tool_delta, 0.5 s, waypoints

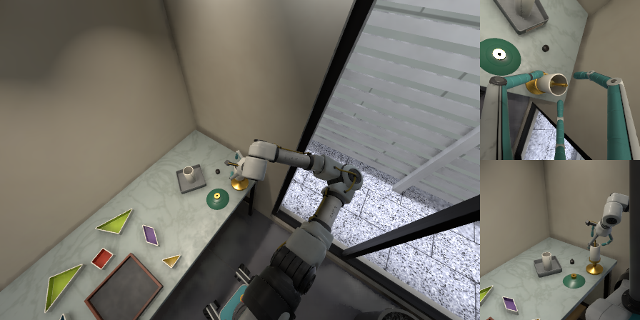R -8 770 515, -20 79 58, 68 -31 66, 77, tips 0 -47 199, 34 20 199, -41 24 200. Base. Camera 975, 0 81 58, 100 0 0

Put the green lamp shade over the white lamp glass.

R495420471525480467490t500508500i500500500m506496499 B500501500
